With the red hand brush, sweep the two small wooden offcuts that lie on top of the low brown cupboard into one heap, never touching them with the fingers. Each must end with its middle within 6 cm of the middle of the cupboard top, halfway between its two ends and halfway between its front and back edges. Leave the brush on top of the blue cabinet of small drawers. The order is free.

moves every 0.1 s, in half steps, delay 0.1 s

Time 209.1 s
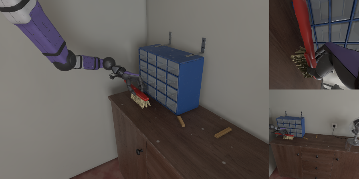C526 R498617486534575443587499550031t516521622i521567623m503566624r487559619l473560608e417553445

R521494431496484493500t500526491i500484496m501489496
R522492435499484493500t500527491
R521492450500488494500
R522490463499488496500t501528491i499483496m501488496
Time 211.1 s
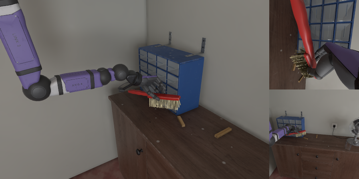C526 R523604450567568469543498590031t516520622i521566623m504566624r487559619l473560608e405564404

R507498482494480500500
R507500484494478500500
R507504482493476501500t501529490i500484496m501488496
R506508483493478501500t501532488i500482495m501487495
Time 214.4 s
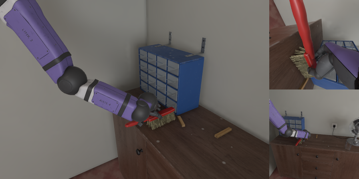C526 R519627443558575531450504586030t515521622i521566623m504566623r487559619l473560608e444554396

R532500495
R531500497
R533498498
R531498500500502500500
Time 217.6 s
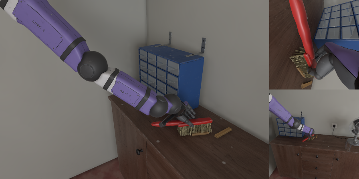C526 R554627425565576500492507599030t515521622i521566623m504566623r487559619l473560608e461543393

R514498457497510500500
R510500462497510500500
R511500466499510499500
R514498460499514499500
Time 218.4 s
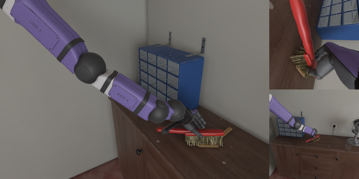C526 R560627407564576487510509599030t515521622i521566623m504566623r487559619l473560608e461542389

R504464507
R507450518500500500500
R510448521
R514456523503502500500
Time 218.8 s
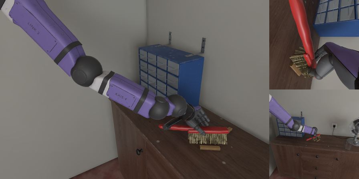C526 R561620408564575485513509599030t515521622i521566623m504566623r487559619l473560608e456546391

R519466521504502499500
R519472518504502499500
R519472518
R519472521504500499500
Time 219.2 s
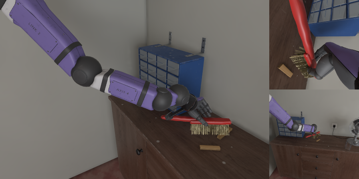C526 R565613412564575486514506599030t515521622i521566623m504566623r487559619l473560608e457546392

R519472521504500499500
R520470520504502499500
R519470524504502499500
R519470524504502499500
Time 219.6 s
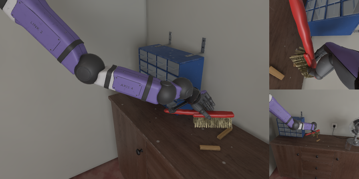C526 R569607416565575488515504599030t515521622i521566623m504566623r487559619l473560608e459544394

R517470522504500499500
R516470521504500499500
R514472520504502499500
R514472523506502500500
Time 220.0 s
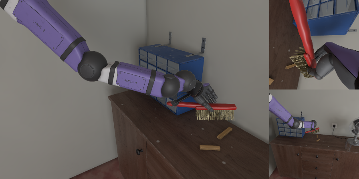C526 R572601421565575489515500599030t515521622i521566623m504566623r487559619l473560608e461543395

R516470524
R516468524504500499500
R514468525504500499500
R513470524506502500500
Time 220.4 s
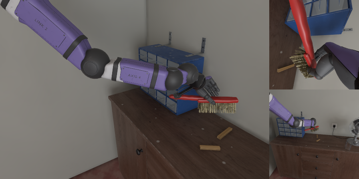C526 R575595426566575491516497599030t515521622i521566623m504566623r487559619l473560608e464541397

R514470523506502500500
R512472523
R512472523504500499500
R512468525504500499500
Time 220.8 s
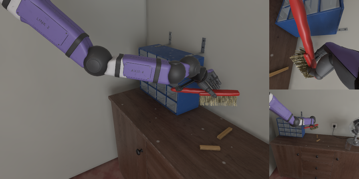C526 R578589431566575493517494598030t515521622i521566623m504566623r487559619l473560608e466539399

R512468525504500499500
R512466528506500500500
R512466528506502500500
R512466525507502499500
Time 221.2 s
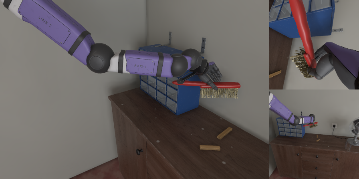C526 R580583436566575496518490598030t515521622i521566623m504566623r487559619l473560608e468537401

R509470525
R506480514
hold
R500498500
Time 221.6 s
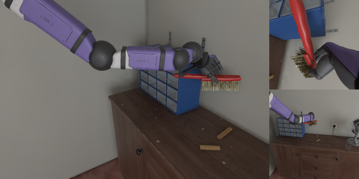C526 R582578441566575497518488598030t515521622i521566623m504566623r487559619l473560608e469536402

hold
R501500501
R500506500e500506500
R500518500e500518500
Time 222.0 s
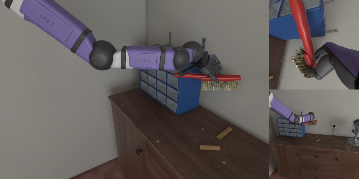C526 R582579441566575497518488598030t515521622i521566623m504566623r487559619l473560608e469537402

R500532500e500534500
R500542500e500542500
R500552500e500544500
R500552500m501487495e500542500
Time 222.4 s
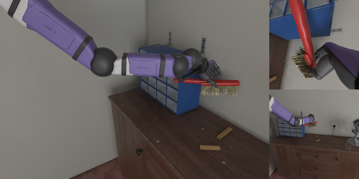C526 R582587441566575497518488598030t515521622i521566623m504566623r487559619l473560608e469544402

R500546500e500542500
R500540500e500542500
R500538500e500542500
R500540500e500542500
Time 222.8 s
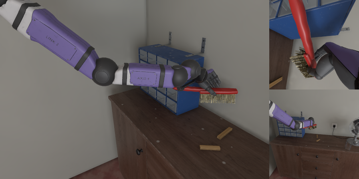C526 R582597441566575497518488598030t515521622i521566623m505566623r487559619l473560608e468553402

R500536500e501542499
R500538500e501542499
R500538500e501542499
R500542500e501542499
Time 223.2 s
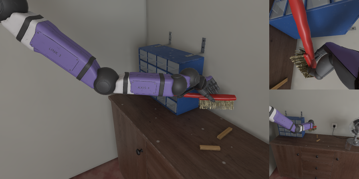C526 R582605441566575497518488598030t515521622i521566623m505566623r487559619l473560608e468562402

R500540500e501542499
R500540500e501542499
R500538500e501542499
R500534500e501542499
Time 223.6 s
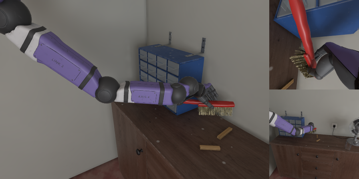C526 R582614441566575497518488598030t515521622i521566623m505566623r487559619l473560608e468570402

R501524501e501538499
hold
hold
hold
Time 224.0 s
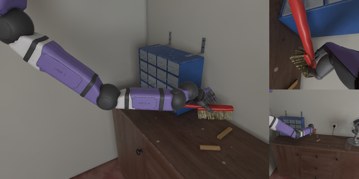C526 R582617441566575497518488598030t515521622i521566623m505566623r487559619l473560608e469575402

hold
hold
R506518497
R511538494497498500500
R515548493496498501500
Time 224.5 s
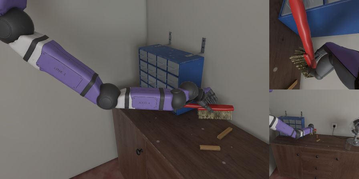C526 R582619440566575497518488598030t515521622i521566623m505566623r487559619l473560608e470574402

R517544491496502501500
R513530482496508501500
R507514470497514500500
R504502465499516501500
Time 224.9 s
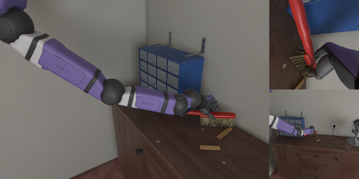C526 R585627437566575493521491597030t515521622i521566623m505566623r487559619l473560608e472572402

R503500469499514501500
R503498469500514500500
R498500467500516500500
R495500468499516499500
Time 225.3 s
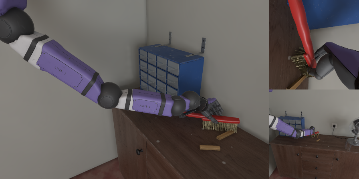C526 R586627430564576486531491595030t515521622i521566623m505566623r487559619l473560608e468576401

R495498470499514499500
R494498472500514500500
R493500473499514501500
R490500473499514501500
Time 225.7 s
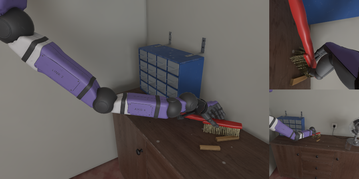C526 R585627423562575479541492591030t515521622i521566623m505566623r487559619l473560608e463580401

R486500472500514500500
R484498468500514500500
R480500469500514500500
R480498472500514500500t502527491
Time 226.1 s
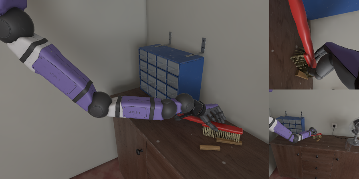C526 R581628417559576472550492586030t515521622i521566623m505566623r487559619l473560608e458585401

R477500472500512500500
R476500471497512500500
R476498473497512500500
R484498485500508500500
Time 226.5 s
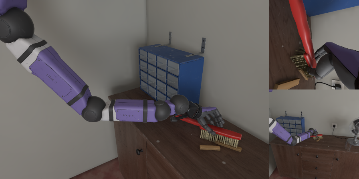C526 R576628411557575466558493581030t515521622i521566623m505566623r487559619l473560608e451589401

R494498494
R501498499
hold
hold
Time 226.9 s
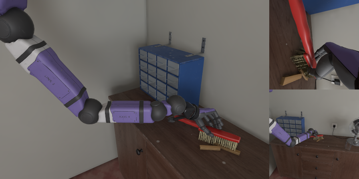C526 R575627410556575466559493580030t516521622i521566623m505566623r487559619l473560608e450590401

hold
R500496500
R500490500e501490499
R500478500e501478499
R503468500e501466499
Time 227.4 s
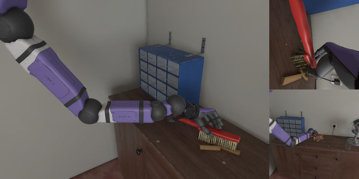C526 R575626409556575466559493580030t516521622i521566623m505566623r487559619l473560608e450588401

R500458500e501460499
R500450500e500456500
R500444500e501454499
R500446500e501454499
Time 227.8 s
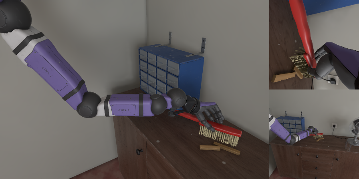C526 R575617409556575465559493580030t516521622i521566623m505566623r487559619l473560608e450579401

R500450500e501454499
R500456500e500454500
R500456500e500454500
R501450501e501454499
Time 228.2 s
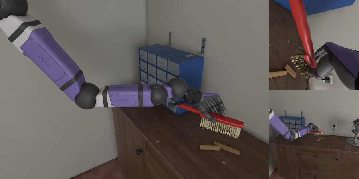C526 R575607409556575465559493580030t516521622i521566623m505566623r487559619l473560608e450569401

R500454500e501456499
R500454500e501456499
R500456500e500456500
R501456501e500456500
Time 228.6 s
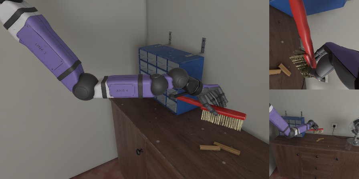C526 R575597409556575466559493580030t516521622i521566623m505566623r487559619l473560608e450560401

R500458500e500456500
R500454500e500456500
R500454500e501456499
R501454501e501456499
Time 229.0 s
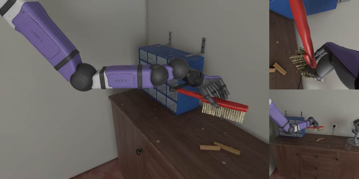C526 R575588409556575465559493580030t516521622i521566623m505566623r487559619l473560608e450551401

R500456500e500456500
R500456500e500456500
R500456500e500456500
R500460500e500456500
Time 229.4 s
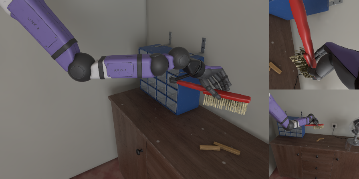C526 R575579409556575465559493580030t516521622i521566623m505566623r487559619l473560608e450542401

R500468500e500456500
R500478500e500468500
hold
hold
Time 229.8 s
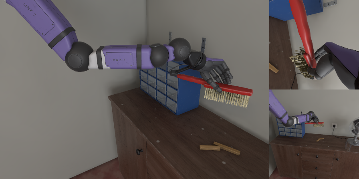C526 R575574409556575465559493580030t516521622i521566623m505566623r487559619l473560608e450535401

Rt502528491i500485496m499486494
hold
hold
R506482514497504503500
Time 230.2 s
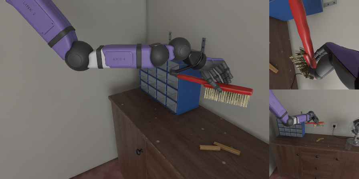C526 R575574409556575465559493580030t516520622i522566623m503566623r487559619l473560608e450536401

R512466531494506506500t501530490i499484496m501487495
R519450549494510506500
R517448551494512506500
R510456547497512506500
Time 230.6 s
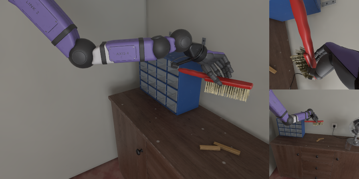C526 R577567416551576460564497577030t516521622i522566623m503566623r487559619l473560608e454533407

R506464537500510503500
R503468537501510501500
R505462544501510501500t500529491
R505462544503510500500
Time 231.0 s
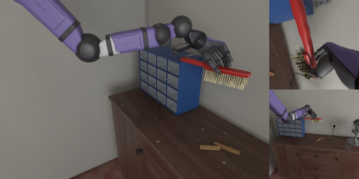C526 R579560424547577456569499572030t516521622i522566623m503566623r487559619l473560608e457530413

R502470535503510500500
R499472538506510500500t500528491i499485496
R499466547506512500500
R498468545506512500500t500527491
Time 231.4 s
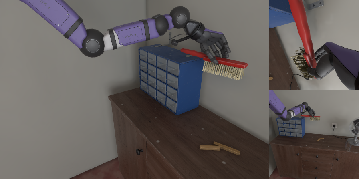C526 R579553432543579456574496567030t516520622i521566623m503566623r487559619l473560608e459528420

R496474541504510499500
R493478541504510499500t500528491r501496499
R492474548507512499500
R492474548507512499500
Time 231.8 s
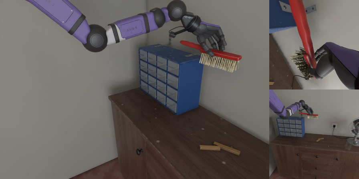C526 R578548441540580455579493560030t515520622i521566623m503565623r488558619l473560608e460525427

R489480540504510499500t500529490r500501500
R486482543504510499500
R483484548504512499500
R483486548504510499500t501528491r499500500
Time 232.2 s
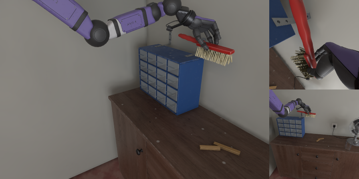C526 R575544450538581456584490553030t514521622i521566623m503566623r488557619l473560608e460522434

R483486545504508499500
R482490544501508499500r500498499
R478490551500510500500
R476490547500508500500
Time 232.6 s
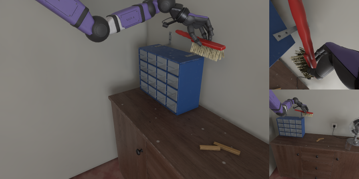C526 R571542460536582455587488548030t515520622i521566623m503566623r487556618l473560608e459518442

R476492544500506500500
R474496544500506500500
R471496553499506501500
R472496548
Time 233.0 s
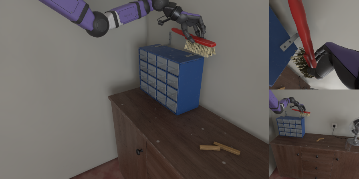C526 R566541470534582453589488543030t515520622i521566623m503566623r488555618l473560608e458515449

R475496543497502500500t501527492
R469500546496502501500
R464500557494500500500
R468498553494500500500
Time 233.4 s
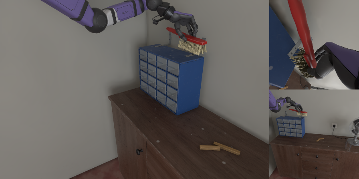C526 R559540479532581451590489542030t514520622i521566623m503566623r488555618l473560608e455512456

R472502540494500503500
R469500546494498503500
R457502558494494503500
R445504573492492503500
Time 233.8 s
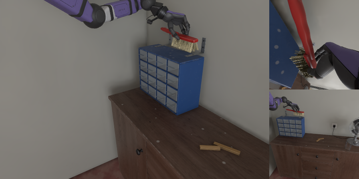C526 R553541489532579448590492544030t514520622i521565623m503566623r488555618l473560608e451509462

R444506577489490503500t502528491i499486497
R453514565490492502500
R468524544493494501500
R485534521t501526492r500501500
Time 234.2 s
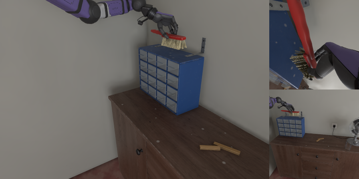C526 R542543503534576445587496549030t515520622i521566623m503566623r488555618l473560608e446505469

R494540509t501524493i500487497m501488496
R500538500t501523493
R500528500i500488497r500501501
R500514500t501522493m501489495
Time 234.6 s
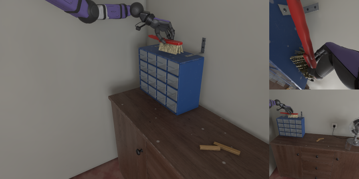C526 R541551505534575444587497550031t515520622i521566623m503565623r488556618l473560608e446506469

Rt500522494
Rt501525493m501488495r500499500
Rt501530490i499486496m501487495r500498499
R500500500t501524493i499489497m501490496
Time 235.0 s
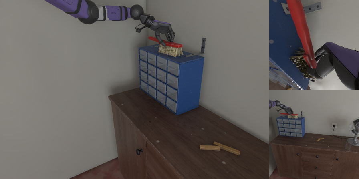C526 R541552505534576444587497550031t515520622i521565623m504565623r488556619l473560608e446506469

Rt500508499i500496500m500497499r500501500
Rt500499500i500501500m499501500r500502501l500501500
Rt500497500i500502500m499502500r500504501l500503500
Rt500497500i500504500m500503500r500505500l500505500
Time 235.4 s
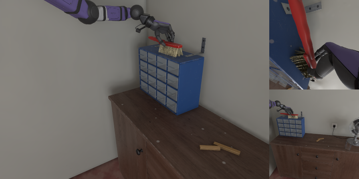C526 R541552505534576444587497550034t515518622i521567623m504567623r488557619l473561608e446506469

Rt500496500i500506500m500504500r500505500l500505500
R500500500t500494500i500511500m500511500r500517500l500512499
Rt500498500r500515501l499516499
Rt500501500r500512500l500513498
